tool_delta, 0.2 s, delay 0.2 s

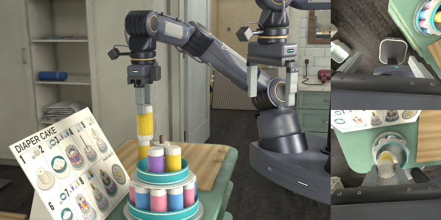R -62 262 1140, 0 100 0, 31 0 95, 40. L 234 200 968, 0 100 0, -50 0 87, 110. Base. Camera 576, 0 23 97, 100 2 0

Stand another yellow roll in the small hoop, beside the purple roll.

R500502538500500500493 L500500500500500500500
